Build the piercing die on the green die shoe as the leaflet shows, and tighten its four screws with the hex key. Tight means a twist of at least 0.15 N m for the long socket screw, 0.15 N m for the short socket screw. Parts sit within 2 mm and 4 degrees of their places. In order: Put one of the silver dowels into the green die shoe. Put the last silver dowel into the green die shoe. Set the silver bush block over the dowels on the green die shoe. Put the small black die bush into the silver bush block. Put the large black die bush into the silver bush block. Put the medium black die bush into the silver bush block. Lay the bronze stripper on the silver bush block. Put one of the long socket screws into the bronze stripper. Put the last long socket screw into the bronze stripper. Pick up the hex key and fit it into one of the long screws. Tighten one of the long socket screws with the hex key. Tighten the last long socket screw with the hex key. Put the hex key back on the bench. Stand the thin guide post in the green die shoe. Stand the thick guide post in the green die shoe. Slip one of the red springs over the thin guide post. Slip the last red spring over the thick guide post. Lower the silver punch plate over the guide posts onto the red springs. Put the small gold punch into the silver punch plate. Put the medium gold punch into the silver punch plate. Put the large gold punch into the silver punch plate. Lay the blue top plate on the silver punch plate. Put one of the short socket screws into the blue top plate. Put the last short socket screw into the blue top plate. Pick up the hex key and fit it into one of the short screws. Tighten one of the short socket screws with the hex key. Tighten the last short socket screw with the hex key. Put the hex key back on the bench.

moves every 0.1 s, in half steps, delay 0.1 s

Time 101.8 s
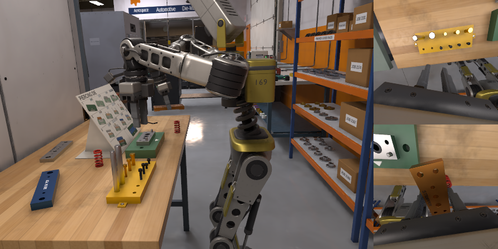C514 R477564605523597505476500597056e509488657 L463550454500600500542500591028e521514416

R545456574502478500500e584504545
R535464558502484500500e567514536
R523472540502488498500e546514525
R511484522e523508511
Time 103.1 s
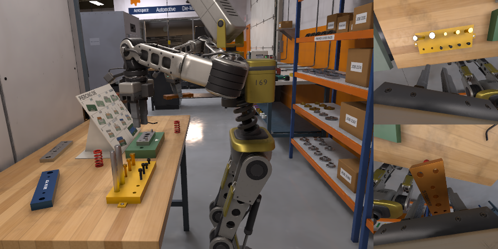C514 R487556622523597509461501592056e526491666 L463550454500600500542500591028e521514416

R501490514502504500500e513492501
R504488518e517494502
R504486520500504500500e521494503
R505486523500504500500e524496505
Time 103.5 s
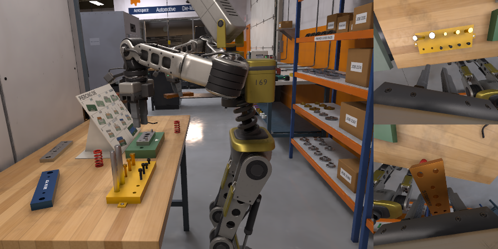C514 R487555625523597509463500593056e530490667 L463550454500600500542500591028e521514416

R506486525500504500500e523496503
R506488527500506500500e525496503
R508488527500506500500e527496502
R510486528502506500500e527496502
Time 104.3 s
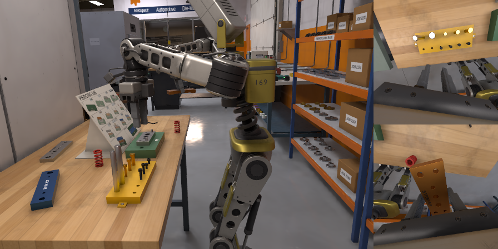C514 R491552638523597507470501595056e542491669 L463550454500600500542500591028e521514416

R517494531502506500500e533504503
R519496531502504500500e532514505
R519498529e529532510
R517502521e521550514
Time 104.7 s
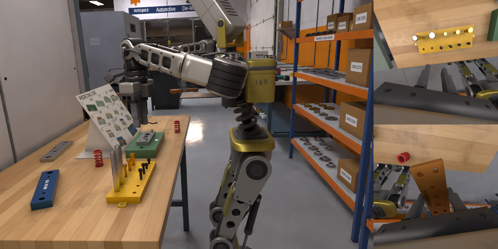C514 R495553645523597506474501597056e549496671 L463550454500600500542500591028e521514416

R513504513e511560514
R508504508e505556511
R506502507500498498500e504540507
R507502505500496498500e501530504
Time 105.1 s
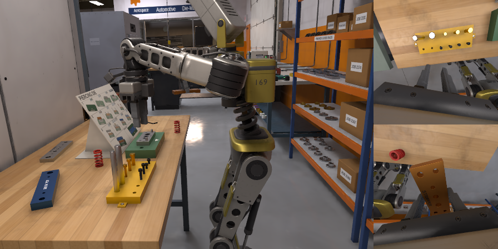C514 R497555648523597506474501597056e551507673 L463550454500600500542500591028e521514416

R506502501500494500500e503526503
R502504500500494500500e498520502
R500506498502494500500e495522503
R499506496502492500500e493522504
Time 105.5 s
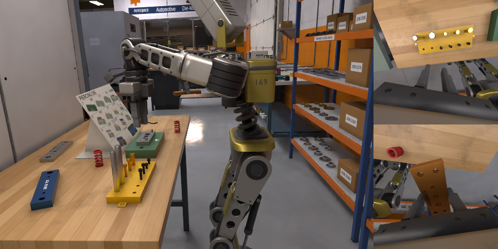C514 R498557648524597506470501595056e551511674 L463550454500600500542500591028e521514416

R497504497500490500500e493518504
R495502495500488500500e490514502
R494504493500488500500
R492504492500488500500
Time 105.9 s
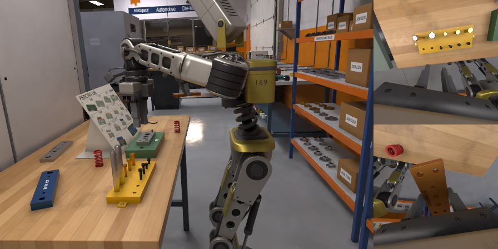C514 R497559647523597509462500593056e549514674 L463550454500600500542500591028e521514416

R492502490500486500500
R490498490500484500500e484512500
R490496492500484500500e484512501
R488496492500484500500
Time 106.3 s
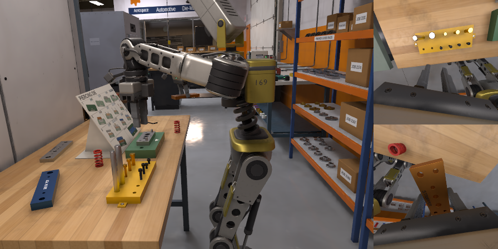C514 R495561646522597511453501588056e546517674 L463550454500600500542500591028e521513416

R488496492500486498500
R489492494500486500500
R489492496500486500500
R491490496500486500500e486500501
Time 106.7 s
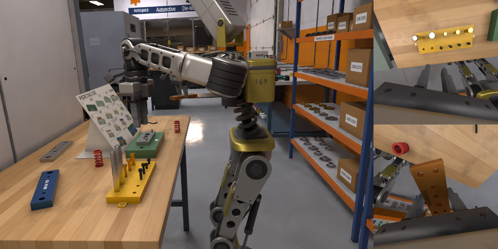C514 R493561644520597513443501582056e542521674 L463550454500600500542500591028e521513416

R489490496500486500500
R489486498502488500500
R492488500502490500500
R492486502500490500500
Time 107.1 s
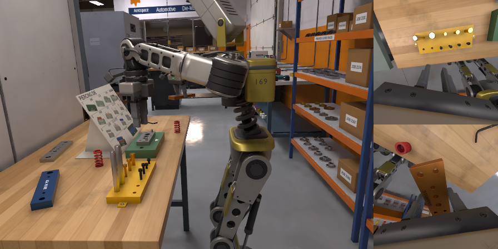C514 R490560644519597516435501576056e539521673 L463550454500600500542500591028e521513416

R494488501500490500500
R494486501500492500500
R497486503500492500500
R497486503500494500500
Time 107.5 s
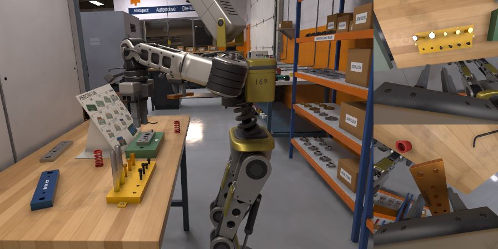C514 R489558645518597516430501571056e539519673 L463550454500600500542500591028e521513416

R497488503500494500500
R497488503500494500500
R498488502
R498488502502498500500
